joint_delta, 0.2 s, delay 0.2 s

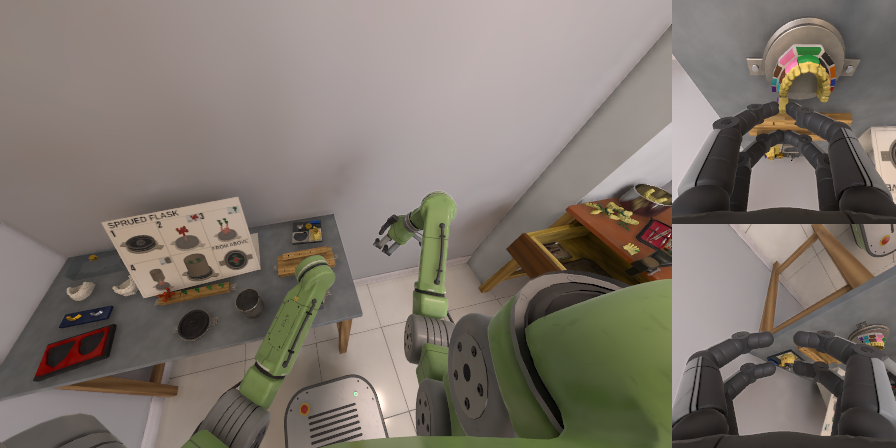R joints 25 -13 52 80 78 -137 -102, 510 -276 143, 32 32 -89, -76 65 -4, 19, tips 19 -17 130, 18 17 131, -18 17 131, -18 -17 131. L joints -39 -21 49 81 18 -107 -21, 463 -29 70, 44 -1 -90, 3 100 0, 4, tips 19 8 147, 18 -12 147, -18 -5 145, -18 6 145. Torso joints 794. Base. Camera 107 -19 776, 62 -15 -77, -23 -97 0

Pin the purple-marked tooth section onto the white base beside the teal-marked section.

R500500500500500500500499t500500500i500500500m500500500r500500500 L498494499505499503500496t500491496i500513495m500509496r500491496 B500500500
